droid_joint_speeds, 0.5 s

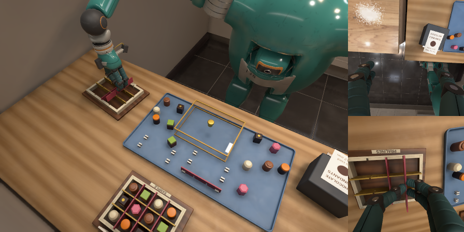R joints 117 107 -99 103 110 -73 -67, 455 -443 71, 2 14 -99, 12 98 14, 0, tips 0 -7 145, 12 7 146, -12 7 146. L joints 114 119 -53 110 -61 115 -62, 341 440 295, 0 0 -100, 0 -100 0, 126, tips 0 75 145, 12 -74 147, -12 -74 147. Torso joints 365. Base. Camera 816 25 614, -51 -32 -80, -52 85 -1

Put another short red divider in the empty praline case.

[-0.02, 0.00, -0.01, 0.03, -0.02, 0.07, 0.01, 1.00, 0.000, 0.000, 0.000, 0.000, 0.000, 0.000, 0.000, 0.000, 0.000, 0.00, 0.00, 0.00, 0.00, 0.00, 0.00, 0.00, 0.00, 0.000, 0.000, 0.000, 0.000, 0.000, 0.000, 0.000, 0.000, 0.000, 0.000, 0.000, 0.000, 0.000]
